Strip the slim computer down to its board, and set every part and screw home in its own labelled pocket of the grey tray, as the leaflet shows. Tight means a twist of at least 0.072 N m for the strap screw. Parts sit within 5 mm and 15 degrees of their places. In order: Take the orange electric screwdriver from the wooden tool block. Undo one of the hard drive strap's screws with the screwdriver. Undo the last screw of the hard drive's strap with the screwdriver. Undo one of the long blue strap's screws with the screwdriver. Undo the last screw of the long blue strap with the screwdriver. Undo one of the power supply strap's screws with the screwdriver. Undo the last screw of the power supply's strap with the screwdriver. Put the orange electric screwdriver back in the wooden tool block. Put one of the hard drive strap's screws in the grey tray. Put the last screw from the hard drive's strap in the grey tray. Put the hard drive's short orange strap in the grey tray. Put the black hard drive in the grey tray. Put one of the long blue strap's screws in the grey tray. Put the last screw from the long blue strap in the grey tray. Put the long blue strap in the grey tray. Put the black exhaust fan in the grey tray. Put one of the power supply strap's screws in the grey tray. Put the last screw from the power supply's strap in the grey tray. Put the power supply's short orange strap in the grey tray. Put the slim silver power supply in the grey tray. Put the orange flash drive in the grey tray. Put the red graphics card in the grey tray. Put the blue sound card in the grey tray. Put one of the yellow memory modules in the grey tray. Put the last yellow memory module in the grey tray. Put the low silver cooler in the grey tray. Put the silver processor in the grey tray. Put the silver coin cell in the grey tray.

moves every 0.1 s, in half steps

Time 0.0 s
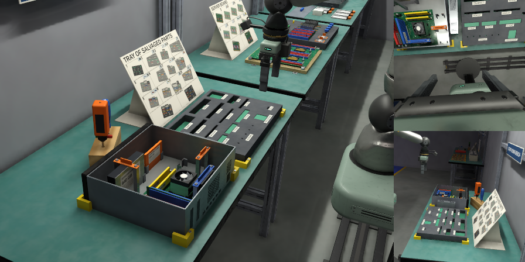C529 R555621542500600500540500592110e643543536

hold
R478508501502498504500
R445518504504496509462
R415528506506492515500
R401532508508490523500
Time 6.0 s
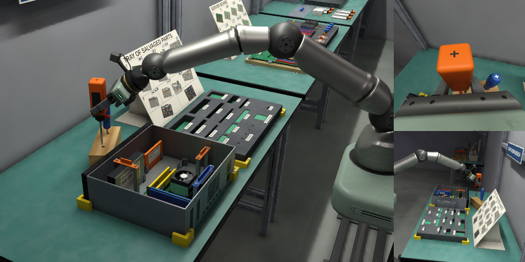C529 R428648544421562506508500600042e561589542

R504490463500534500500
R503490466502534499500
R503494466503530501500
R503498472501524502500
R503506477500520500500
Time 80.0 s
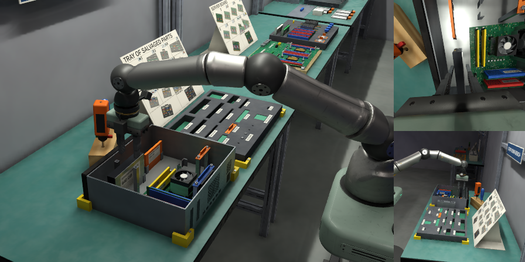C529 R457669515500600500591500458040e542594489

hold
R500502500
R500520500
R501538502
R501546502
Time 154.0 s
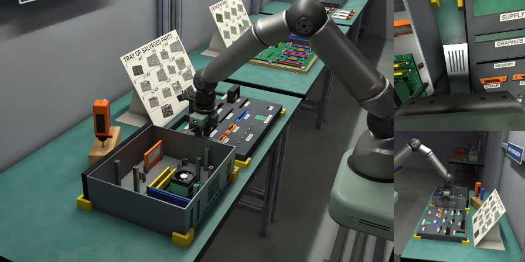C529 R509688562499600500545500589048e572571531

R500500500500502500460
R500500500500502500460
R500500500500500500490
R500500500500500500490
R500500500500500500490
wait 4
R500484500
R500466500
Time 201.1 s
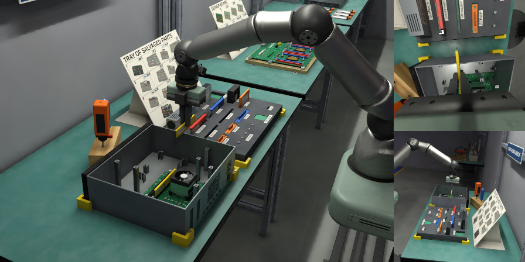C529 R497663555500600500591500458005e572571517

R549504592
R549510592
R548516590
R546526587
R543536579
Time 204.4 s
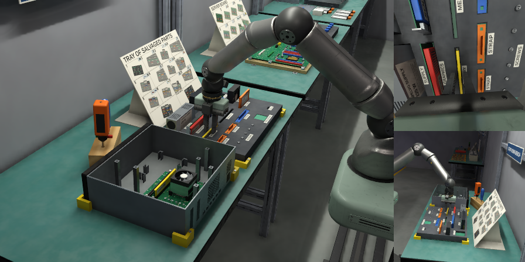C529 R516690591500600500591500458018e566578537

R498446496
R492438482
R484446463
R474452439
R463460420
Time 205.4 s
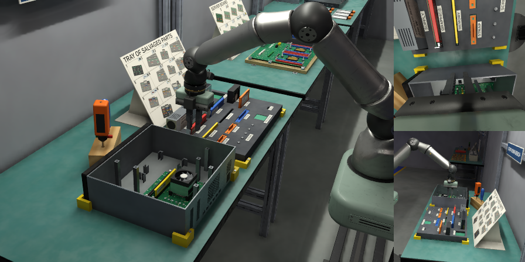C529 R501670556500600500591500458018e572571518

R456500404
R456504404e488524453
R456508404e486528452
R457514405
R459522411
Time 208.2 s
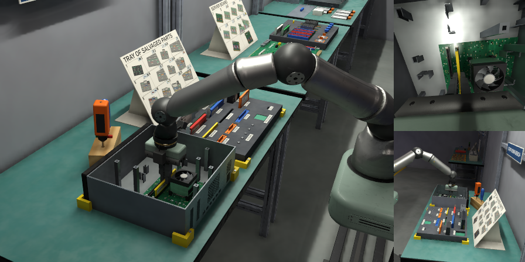C529 R483692517500600500591500458005e561590500

R503430507
R507414517
R514420533
R524428551
R532440569
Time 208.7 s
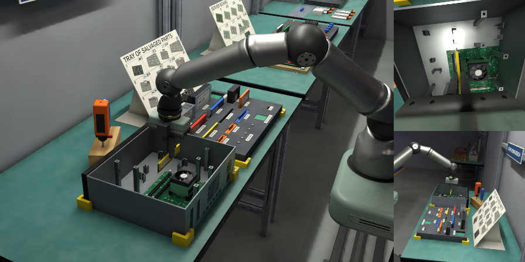C529 R486672524500600500591500458005e568579504

R539454584
R542470591e520470531
R543482593
R543492595
R545496598
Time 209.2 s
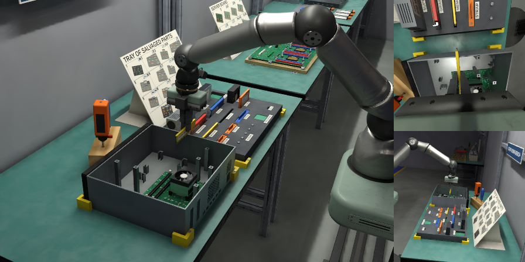C529 R496664546500600500591500458005e573570514

R544502596
R544504596
R544506596
R544506596
R544504596
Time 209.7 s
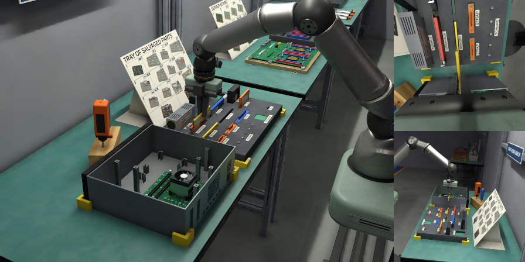C529 R510665576500600500591500458005e575568526

R544504596
R544506596
R543508595
R543512595
R543516595
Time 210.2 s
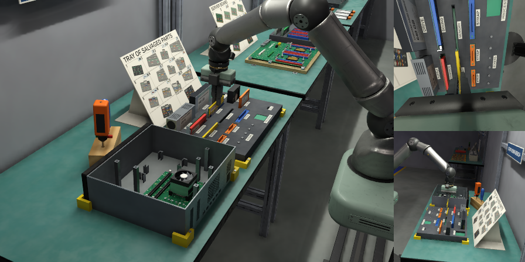C529 R522667602500600500591500458005e575569541

R543524593e490522552
R541530589
R535538574
R525544557
R514550531
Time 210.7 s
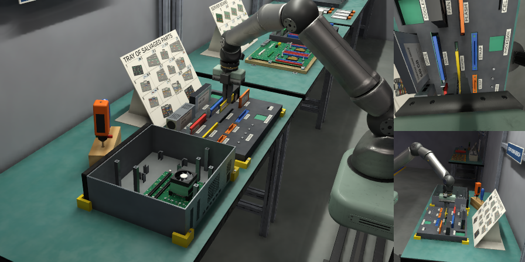C529 R532676624500600499591500458005e572576555

R506550513
R502530504
R500510500
hold
hold
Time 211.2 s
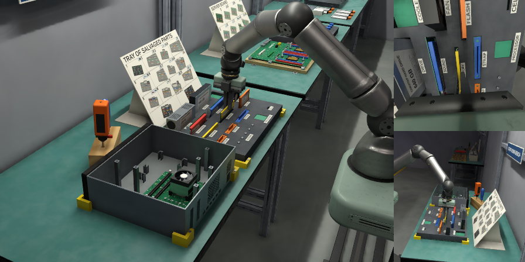C529 R533683626500600500591500458005e570579557

R498504501
R498510501
R498516501
R500518500
R500522500
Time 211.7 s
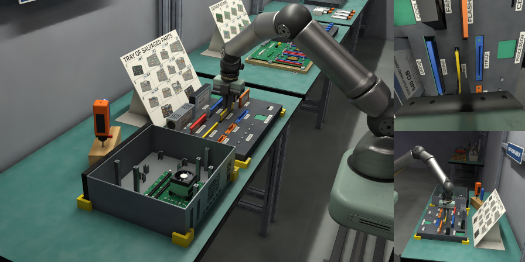C529 R532687626500600500591500458005e569581558

R500524500
R500518500
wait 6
R499502498
hold
hold
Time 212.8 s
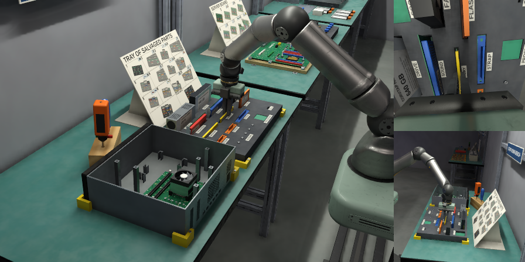C529 R532690626500600500591500458005e569583559

hold
R500502500500500500513
hold
hold
hold
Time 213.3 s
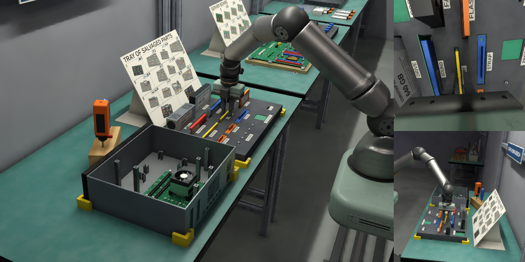C529 R532690626500600500591500458018e568583559

hold
hold
R499474498
R498448494
R492442477
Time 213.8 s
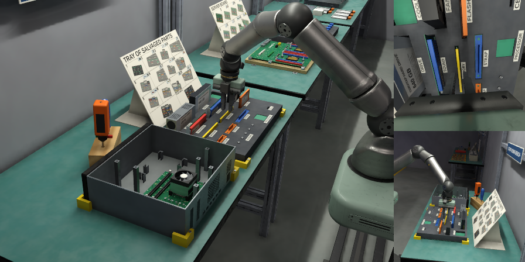C529 R532683625500600500591500458018e570580557

R486452458
R478460433504500498500
R472466412506500498540
R469474400504500498540
R468482403503500497540e503482427
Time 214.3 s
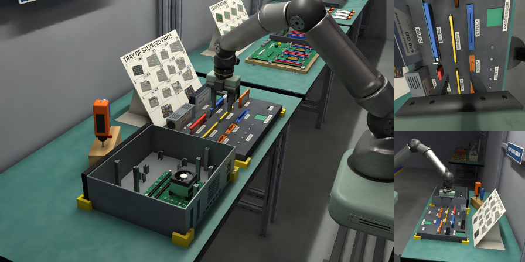C529 R525674603501600503591501458059e573570542

R468488401505500496522
R467490399506500498500
R469490400504500498500
R469494400503500497500
R467494399506500498500
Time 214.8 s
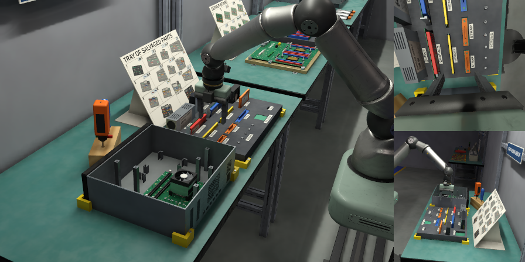C529 R516671575504600508591500458073e575568523

R467494399506500498500
R468494401504500498500
R468494401504500498500
R468494401504500498500
R467496399505500496500
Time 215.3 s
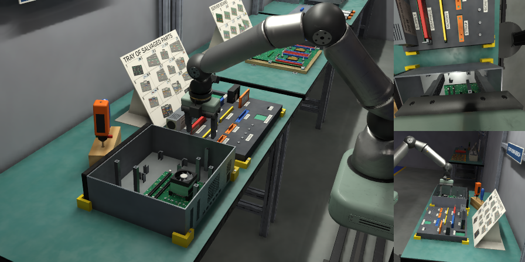C529 R507669547505599512591500458073e577569507

R467498399505500496500
R469500398504500498500e498524444
R469504400504500498500
R468510403
R472518416
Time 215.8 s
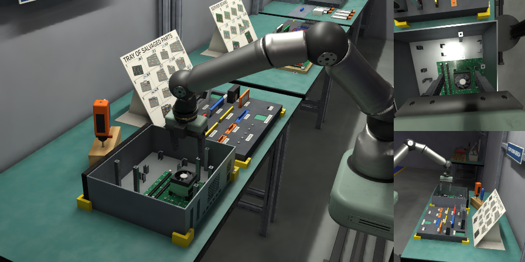C529 R499671520507598516591500458073e575576493

R480526434
R488534462
R495538485
R498524496
R500508500
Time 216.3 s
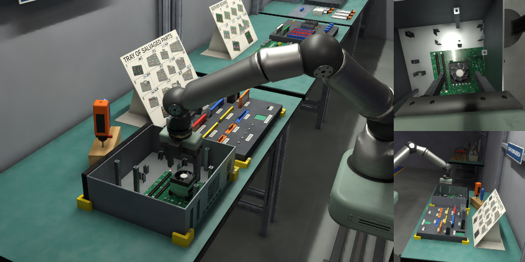C529 R496678512508599515591500458073e572581489

hold
hold
R502520499
R502542499
R503548501502500499500
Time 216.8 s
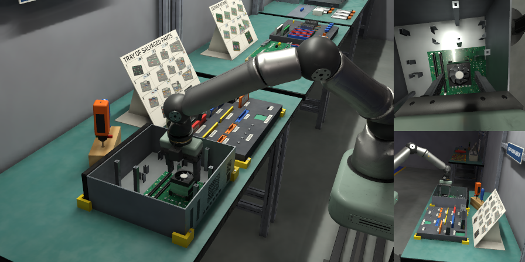C529 R497684512507599516591500458073e571583488

R501542502
R500526500
hold
hold
R500498500500500500460
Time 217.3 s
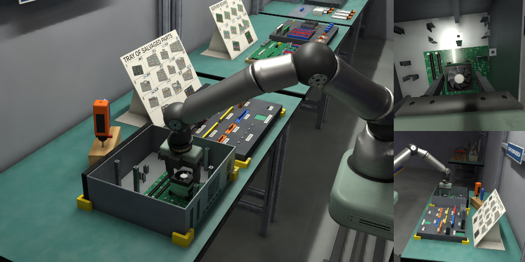C529 R497689512508598516591500458073e569586488

R500500500500500500460
R500500500500500500460
R500500500500500500490
R500500500500500500490
R500500500500500500490
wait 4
R500482500
R500464500
R502442506
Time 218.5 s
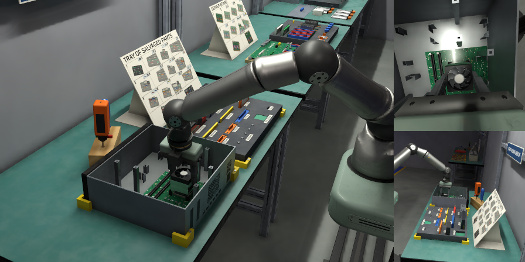C529 R497685513507598516591500458058e570584488

R502438514
R505432533
R511432554
R514442577
R514454592
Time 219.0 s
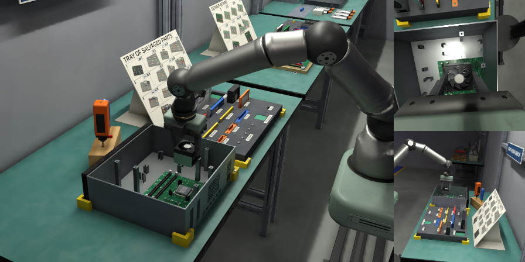C529 R499668524507598516591500458058e575575495

R515468600
R517476604e500484539
R517482604e495490539
R518488606
R518492606
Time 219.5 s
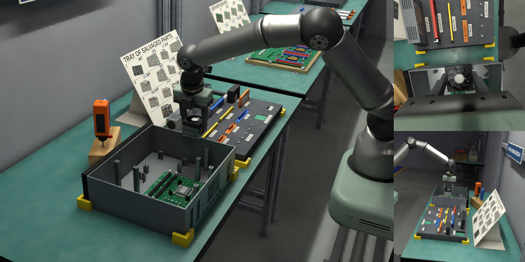C529 R503661553508598516591500458058e575570507

R518492606
R518492606
R520494605
R520494605
R518494606
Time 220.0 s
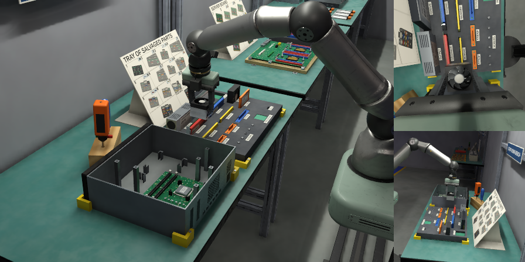C529 R508660582508598516591500458058e572571522

R518494606
R518492606
R518492606
R518494606
R517494604
